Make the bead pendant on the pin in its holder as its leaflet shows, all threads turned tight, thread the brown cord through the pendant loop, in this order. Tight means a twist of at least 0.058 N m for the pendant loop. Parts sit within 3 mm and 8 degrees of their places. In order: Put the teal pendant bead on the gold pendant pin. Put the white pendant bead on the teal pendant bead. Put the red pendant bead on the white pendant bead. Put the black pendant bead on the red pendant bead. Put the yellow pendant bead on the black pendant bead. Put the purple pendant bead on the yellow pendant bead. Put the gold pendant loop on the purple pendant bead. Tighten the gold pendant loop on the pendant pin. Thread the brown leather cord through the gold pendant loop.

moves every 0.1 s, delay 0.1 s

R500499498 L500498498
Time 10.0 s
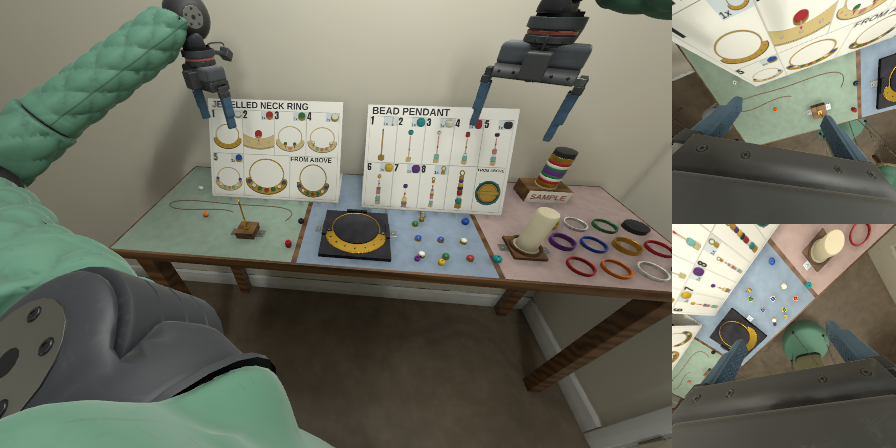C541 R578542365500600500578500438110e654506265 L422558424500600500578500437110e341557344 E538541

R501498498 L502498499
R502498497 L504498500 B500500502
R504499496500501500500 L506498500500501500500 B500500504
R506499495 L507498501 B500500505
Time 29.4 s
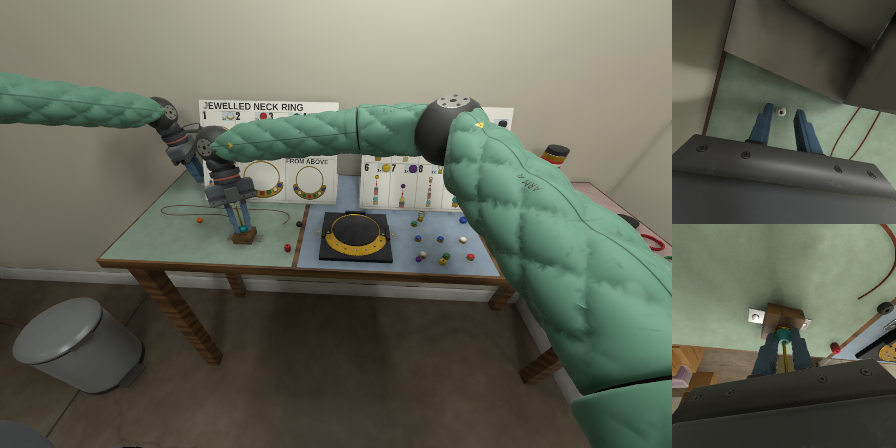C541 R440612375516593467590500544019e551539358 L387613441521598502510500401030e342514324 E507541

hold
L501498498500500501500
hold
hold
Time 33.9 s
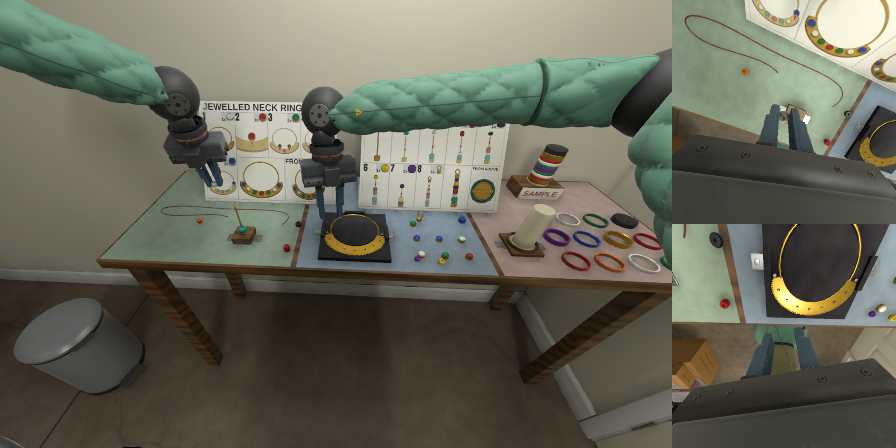C541 R500591363504598480598500521029e618521342 L428583385496598521599500515014e351466296 E507541

R554506489504506500500e549507471 L520506485500482499500e503513524
R554506489504506500500e548508469 L511507491500489500500e501513520
R553506490504506500500e546508466 L504505496500494500500e499513515
R554507490504506500500e546509463 Le500509510
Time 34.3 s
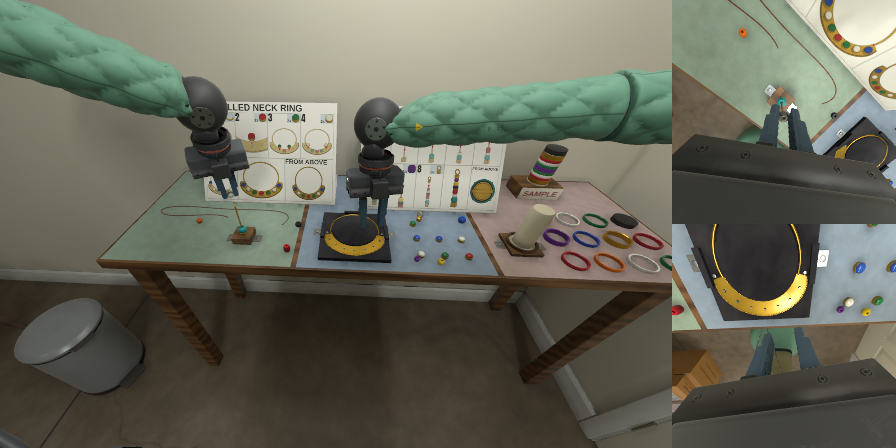C541 R523594359502599486599500512029e641523328 L437586378491598519591500541014e350471303 E507541

R555506489504506500500e547510459 L500500499
R554507489504506500500e542512459
R556510490505507500500e542515455
R549514491505506500500e535514459 L501498499
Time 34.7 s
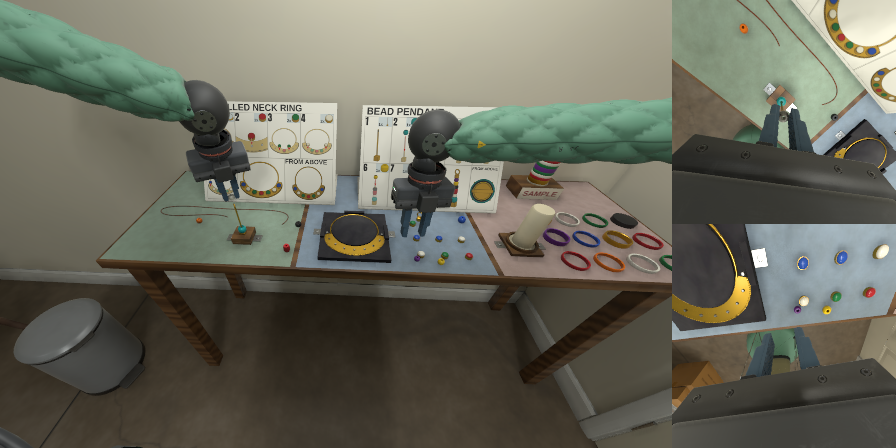C541 R546598354500600493600500503029e661526310 L437587378491598519590500544014e349473304 E507541

R540519493504506500500
R525524495503505500500
R513527497502504499500
R504520499502502499500
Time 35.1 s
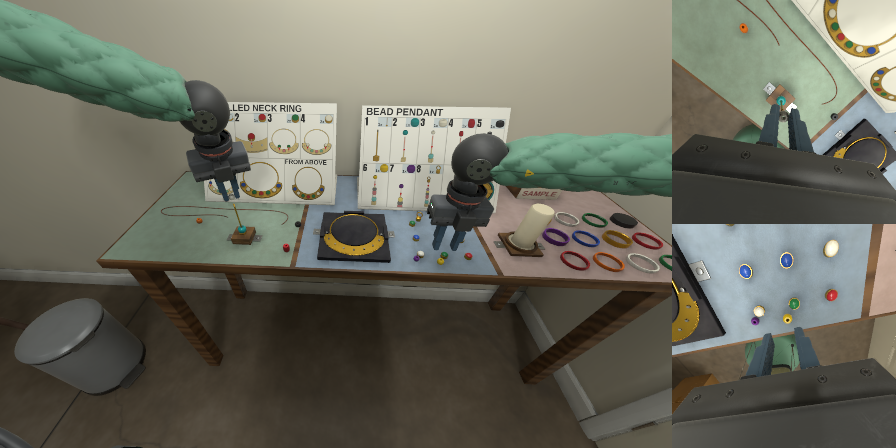C541 R563607352499600499600501494029e673533294 L437586378491598519590500544014e349473305 E507541

R501511499
R500503499500500500500
hold
hold
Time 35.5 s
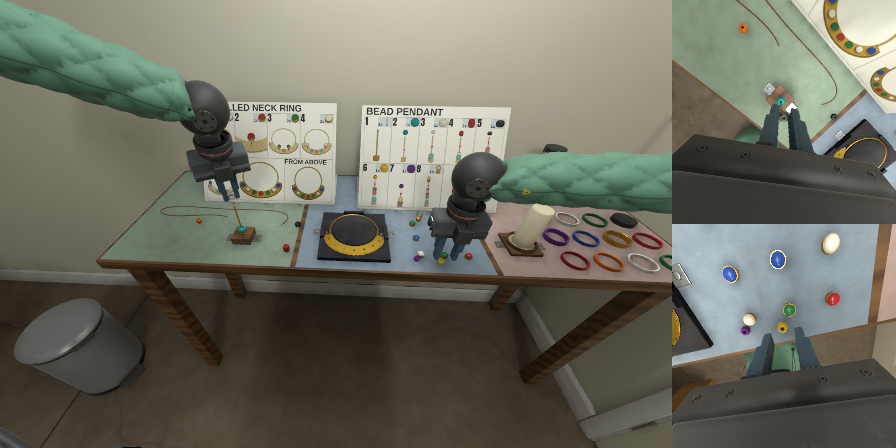C541 R564613351500600500600500492029e674536294 L437586378491598519590500544014e349473304 E507541

hold
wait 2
R499499500 L499499499
L499500499
hold
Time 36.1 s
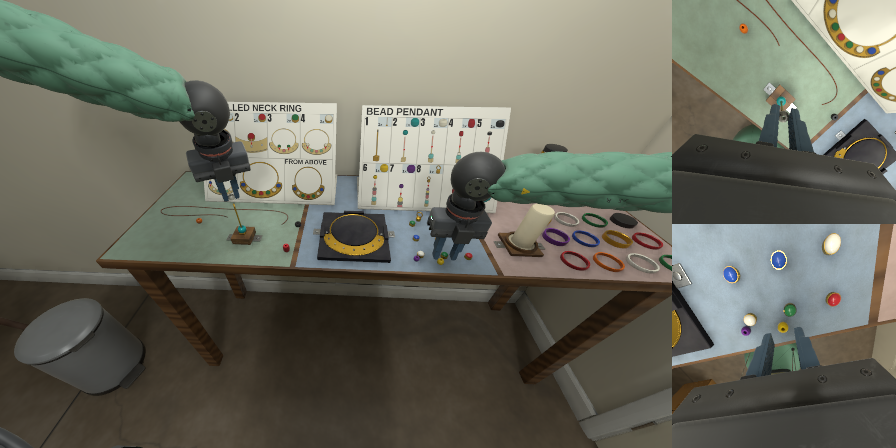C541 R564613352500600500600500492029e674536294 L436587378491598519590500544014e349473304 E507541

hold
hold
L500501498
L501504498
L501506498
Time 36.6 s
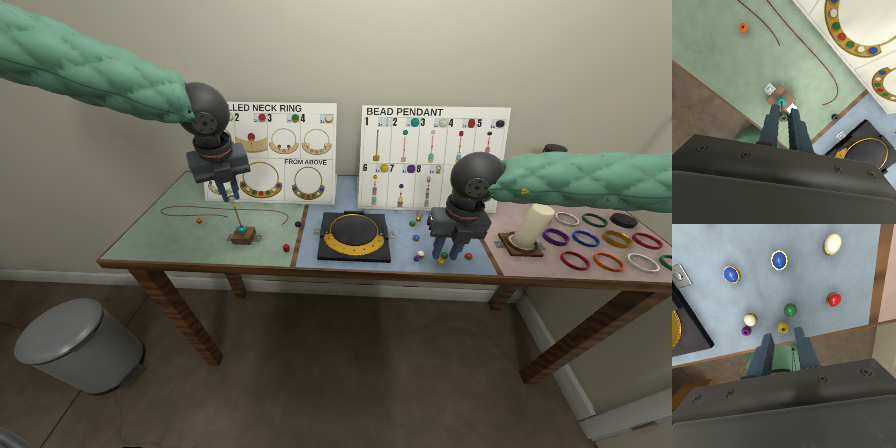C541 R564613352500600500600500492029e674536294 L436588378491598519590500544014e349473304 E507541

R500499499 L500506498
L500507498
L500509499
L500515499
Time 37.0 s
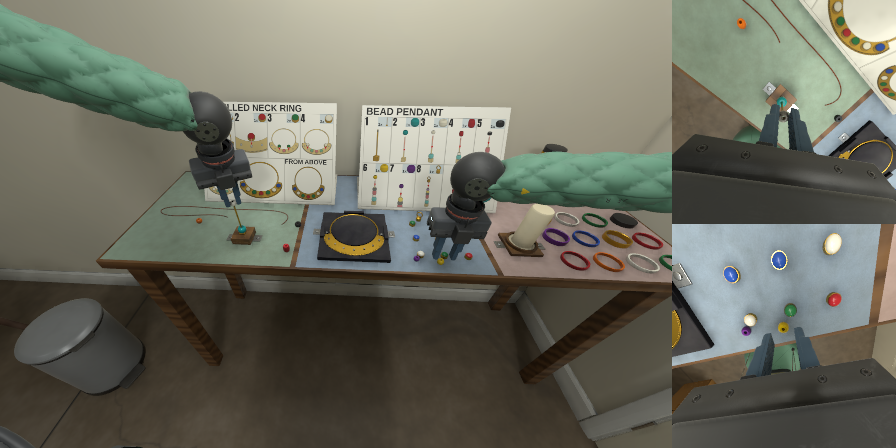C541 R564613352500600500600500492029e674536294 L437591377491598519590500544014e350474306 E507541

L499523499
L500528499
L500528500
L500524499e505514520
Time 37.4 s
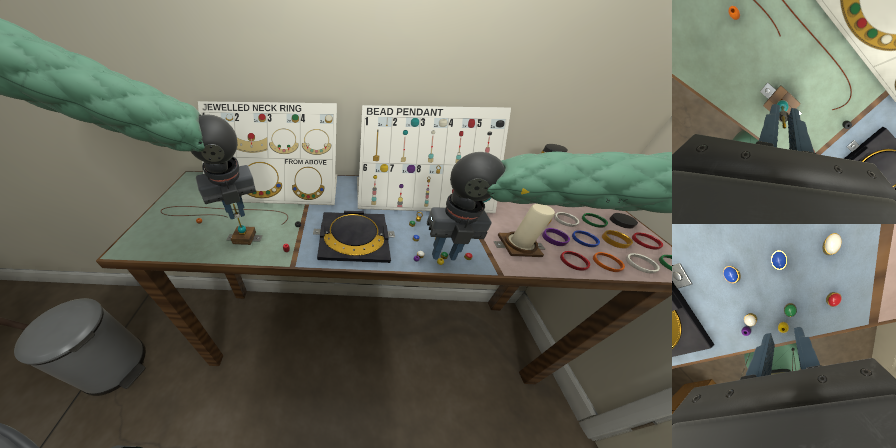C541 R564613352500600500600500492029e674536294 L437600378491598519590500544014e352476312 E507541

L500517499e498519516
L500507499e496515510
hold
hold
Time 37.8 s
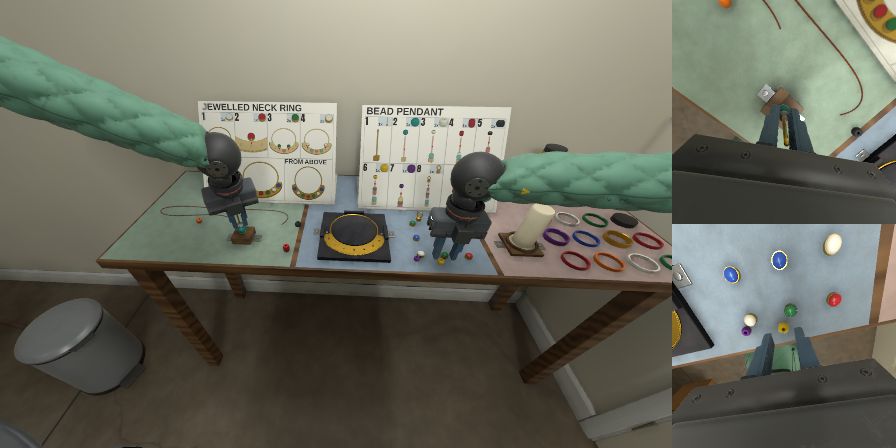C541 R564613351500600500600500492029e674536294 L437608377491598519590500544014e351482316 E507541

hold
L500499499
hold
L500499499500500500514
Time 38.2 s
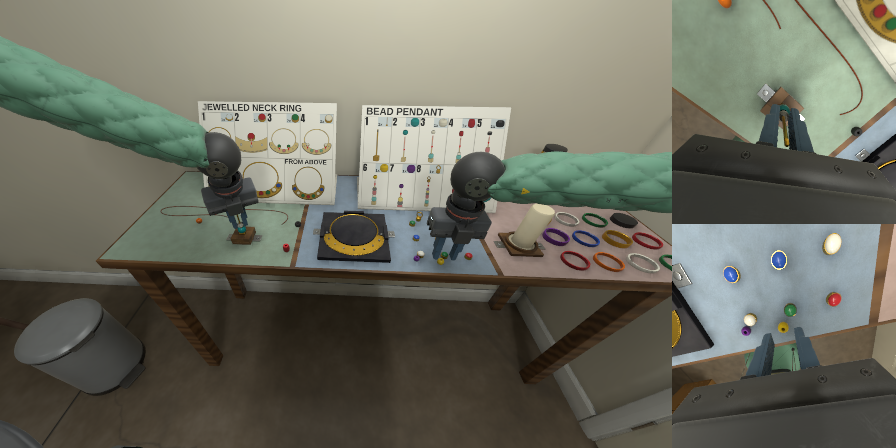C541 R564613352500600500600500492029e674536294 L437608378491598519590500544014e351482316 E507541

hold
hold
hold
hold
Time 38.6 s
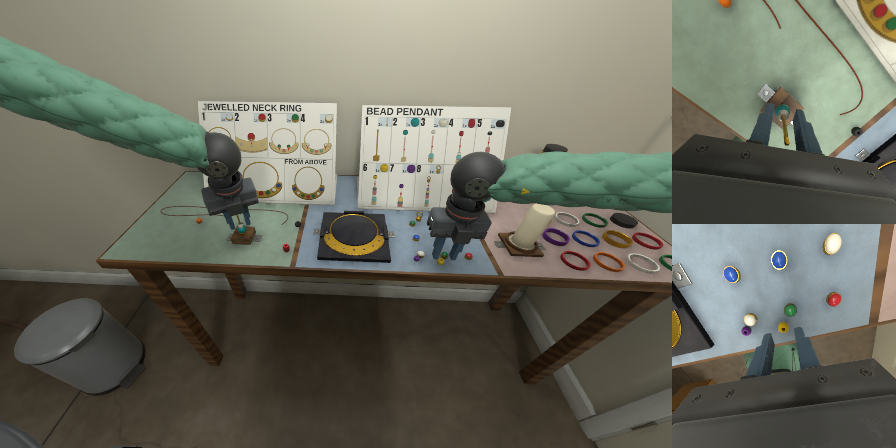C541 R564613351500600500600500492029e674536294 L437608378491598519590500544028e351482316 E507541

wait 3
L500497499
L500494499
L500486499
L500477499
L500465499
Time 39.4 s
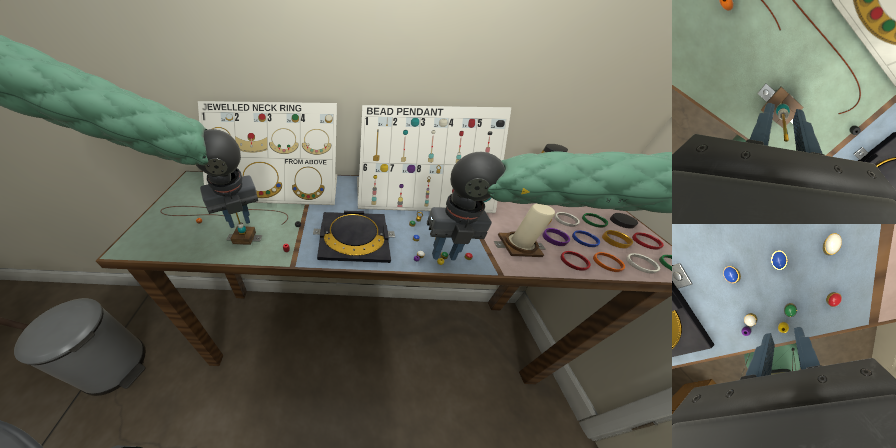C541 R564613351500600500600500492029e674536294 L437606377491598519590500543028e350481314 E507541

L501456498500500500503
L506456496499500500500
L514464494498500499500
L529489488496500498500
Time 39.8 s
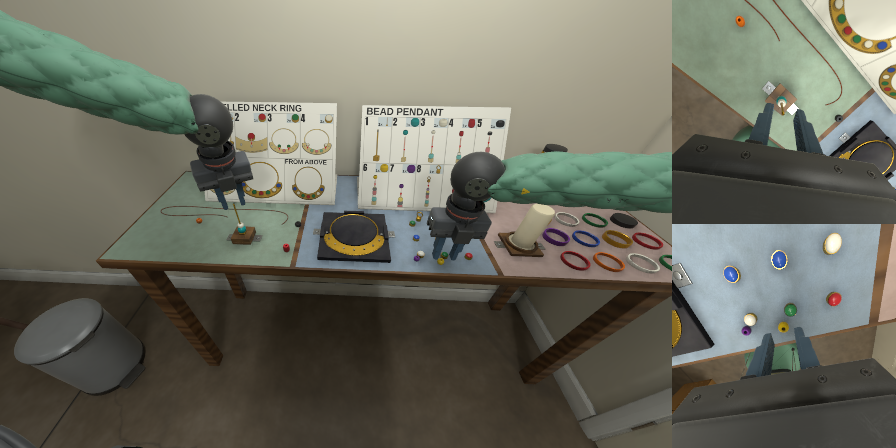C541 R564613352500600500600500492029e674536294 L438589377491598519590500543031e349476306 E507541

L543513483494500497500e529499535
L547526481493500497500e524517547
L546529481493499497500e524522548
L538531483493499496500
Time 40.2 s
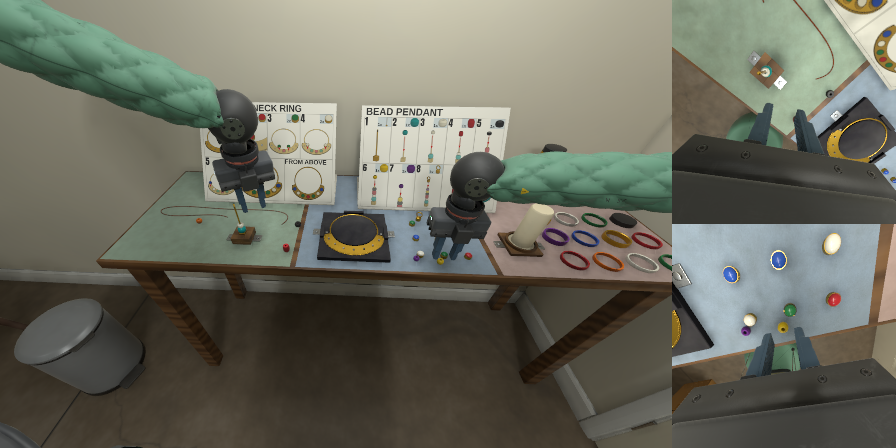C541 R564613352500600500600500492029e673536294 L453592371494599511590500544031e357475317 E507541

L530533485494500496500
L519532490495500496500e509532533
L509528494496500497500e497537526
L502521498e498527518
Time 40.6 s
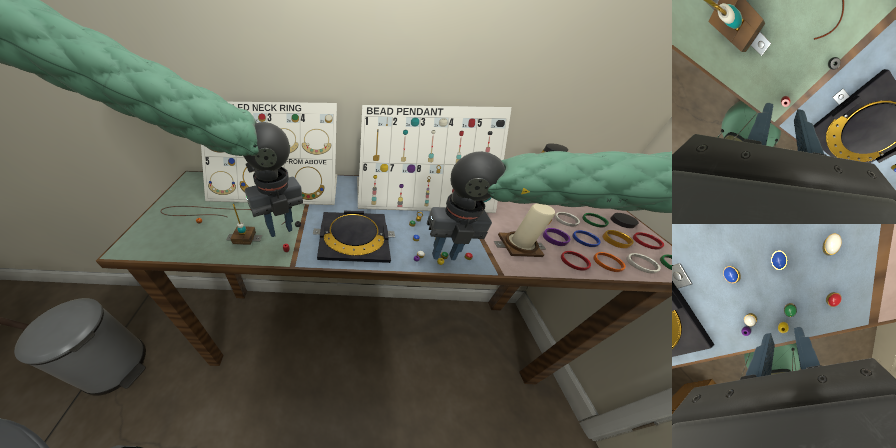C541 R564613351500600500600500492029e673536294 L466605365498600502590501544031e365483331 E507541

L500510499e502512510
L500503499e503506506
L500500499e503504505
Le503505505
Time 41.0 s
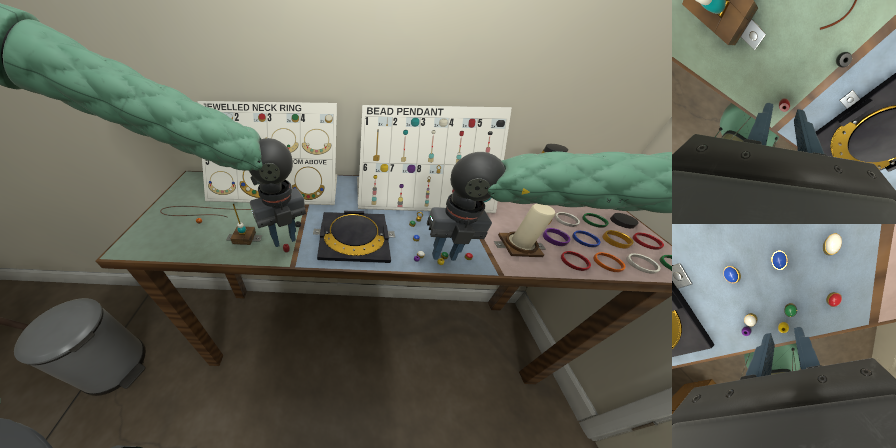C541 R564613351500600500600500492029e674536294 L467612364500600500590500544031e364489334 E507541

hold
L499499499
hold
hold
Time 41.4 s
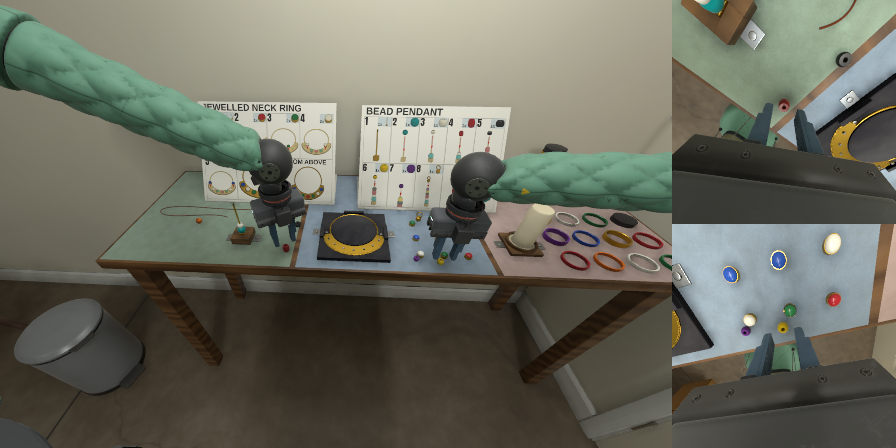C541 R564613351500600500600500492029e674536294 L467612365500600500590500544031e364490335 E507541

L500502499
L500507499
L499512499
L499515499
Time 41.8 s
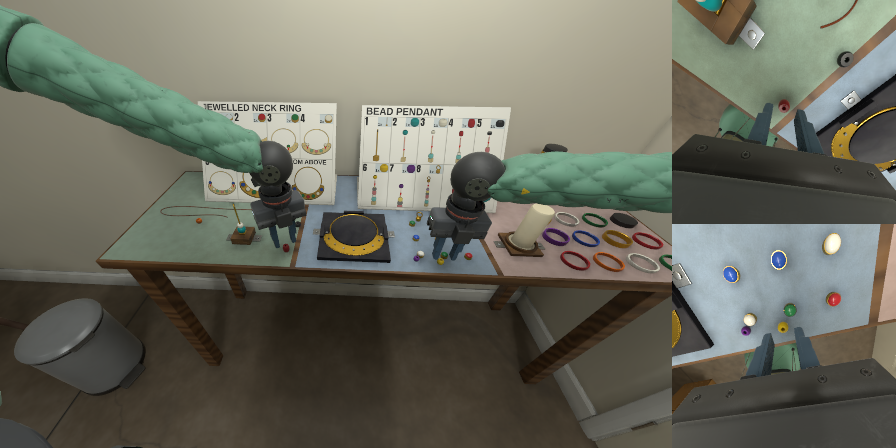C541 R564613351500600500600500492029e674536294 L467613365500600500590500544031e365490336 E507541

L499513499
L500509499
L500504499
hold
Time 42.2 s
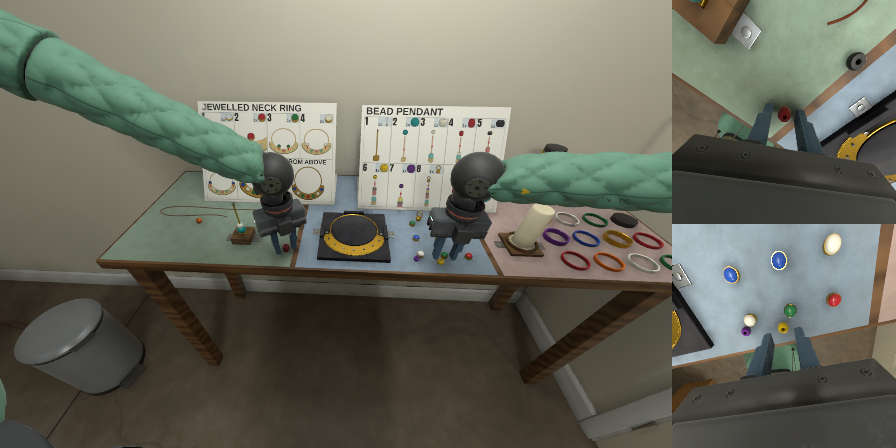C541 R564613351500600500600500492029e674536294 L467619364500600500590500544031e366492338 E507541

hold
L499498499501500500478
hold
L499499499500500500500
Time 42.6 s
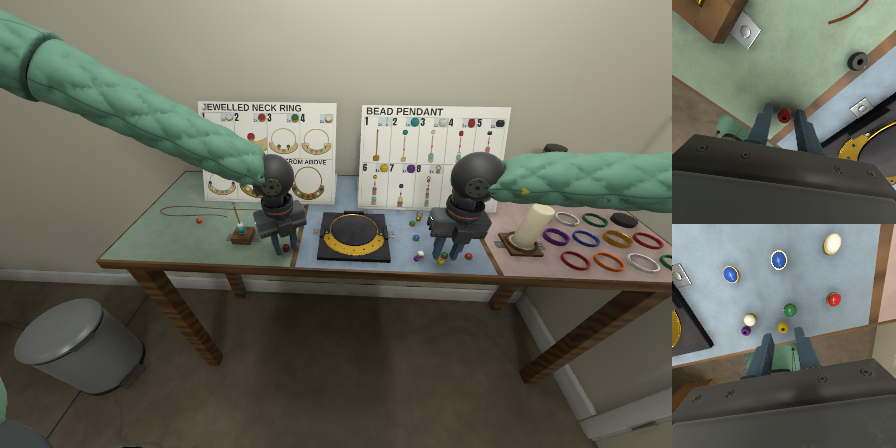C541 R564613351500600500600500492029e674536294 L467619364500600501590500544031e366492338 E507541

hold
hold
hold
hold
L500499499500500500504
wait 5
L500497499
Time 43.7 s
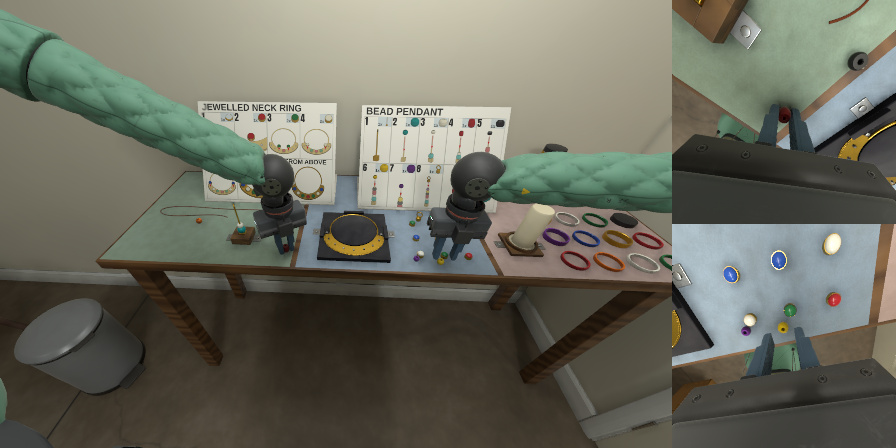C541 R564613351500600500600500492029e674536294 L467619364500600500590500544016e367492338 E507541

L500495500
L499488500
L499481499
L499471498e494493491
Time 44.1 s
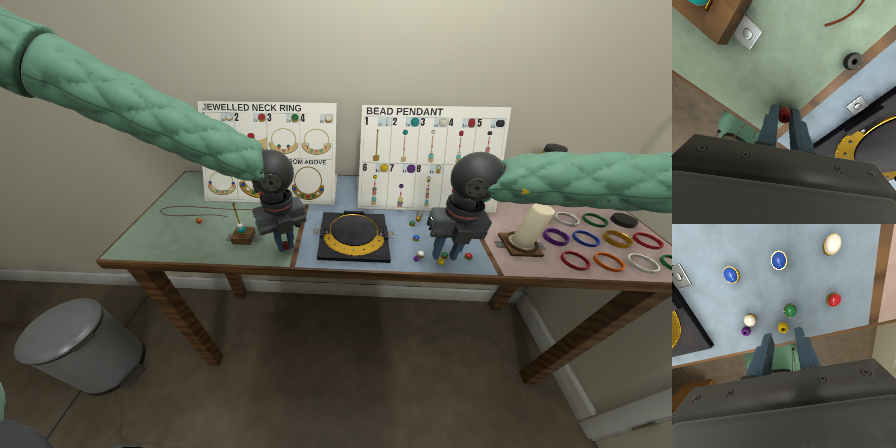C541 R564613351500600500600500492029e674536294 L467616364500600500590500544016e366491337 E507541

L500461499e492490487
L499452500e491487483
L497447501e490485480
L488451504e484491478
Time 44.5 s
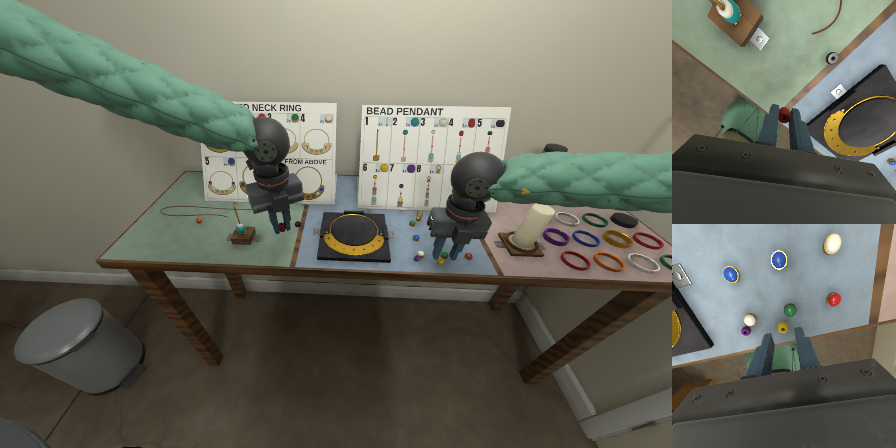C541 R564613351500600500600500492029e674536294 L467599365500600500590500544016e362486330 E507541

L477459508e478499477
L463473513e471509477
L454485517e468516478
L451494518e469520480
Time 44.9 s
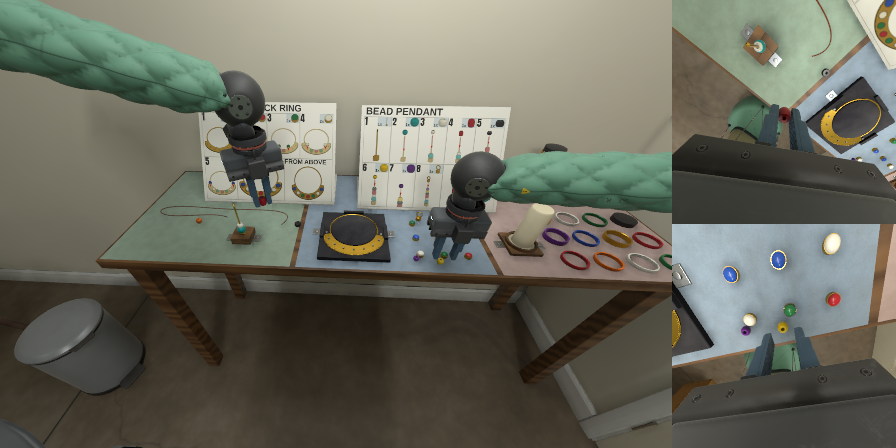C541 R564613352500600500600500492029e674536294 L455584370500600500590500544016e350484318 E507541

L456500515e476519485
L466504512e483516491
L477506508e492512498
L489507504
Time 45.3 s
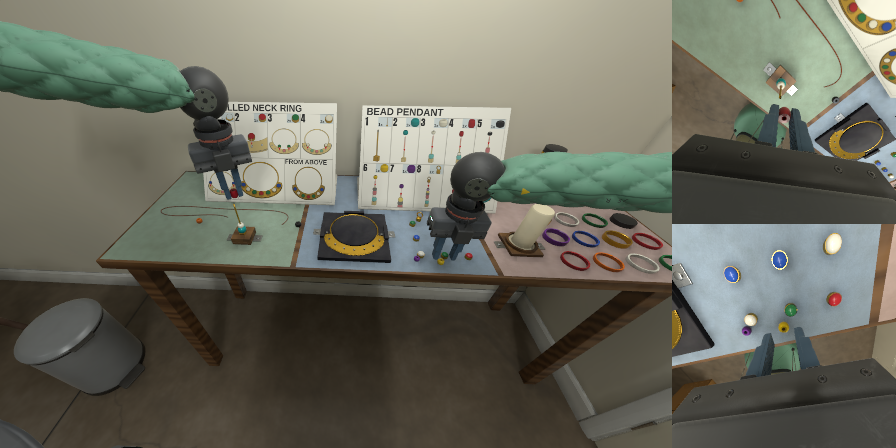C541 R564613352500600500600500492029e674536294 L439585376501600500590500544016e338493309 E507541

L496505501
L500502500
hold
hold
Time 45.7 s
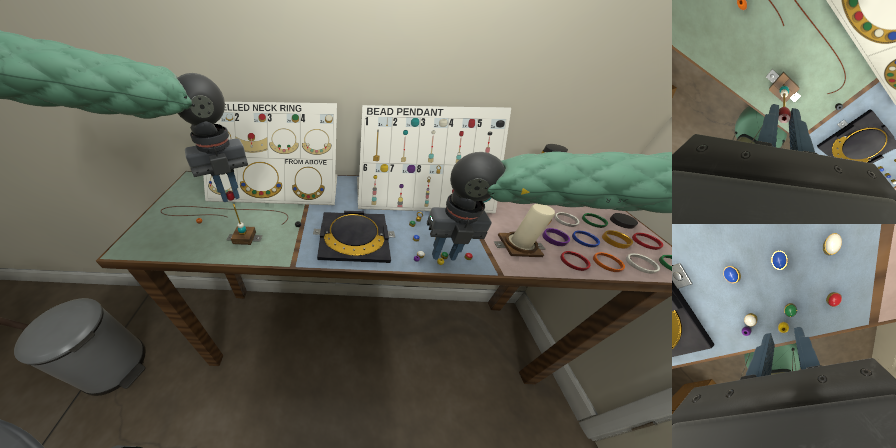C541 R564613352500600500600500492029e674536294 L437587377500600500590500544016e337495308 E507541

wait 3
L501498498
hold
L501498499
hold
hold
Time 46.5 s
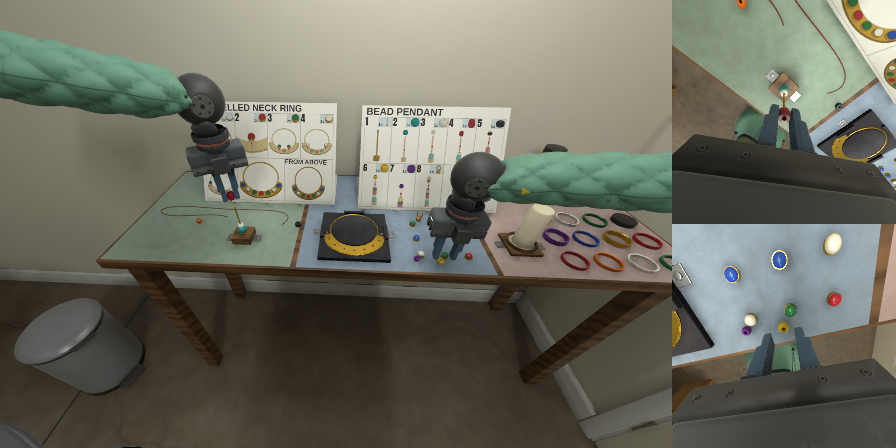C541 R564613352500600500600500492029e674536294 L437587377500600500590500544016e337494309 E507541

L501502498
L501505498
L501506498
L501505498
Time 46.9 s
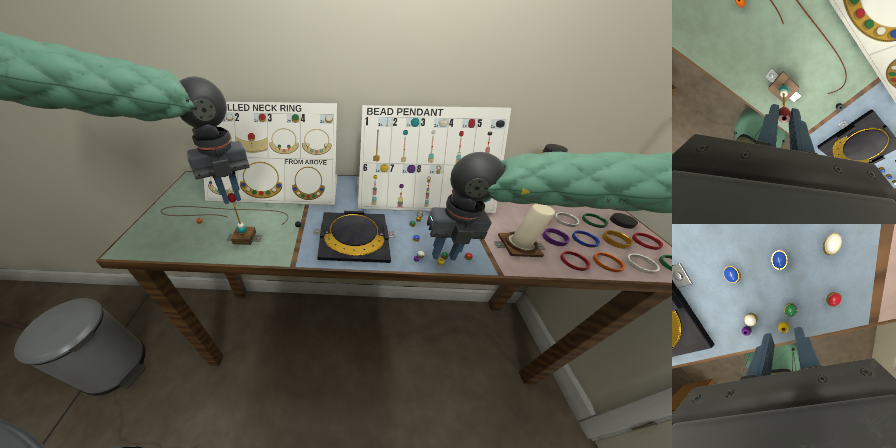C541 R564613352500600500600500492029e674536294 L437588377500600500590500544016e337495309 E507541

L500505499
L500506499
L500512499
L500518499
